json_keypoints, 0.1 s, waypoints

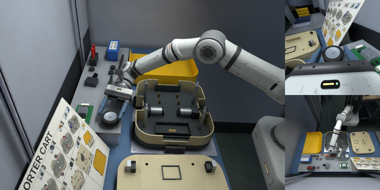R 762 12 135, 16 94 -31, 99 -17 -1, 73. Base. Camera 578 647 769, 8 -77 -63, -99 -14 6
{"arm": {"points": [742.9, -100.2, 172.3, 715.8, 20.0, 135.2, 807.3, 4.4, 133.9]}, "base": [0.0, 0.0, 0.000]}

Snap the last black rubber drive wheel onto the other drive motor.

{"arm": {"points": [743.8, -106.3, 194.8, 716.7, 11.3, 155.1, 798.5, -2.2, 146.9]}, "base": [0.3, 0.0, 0.000]}
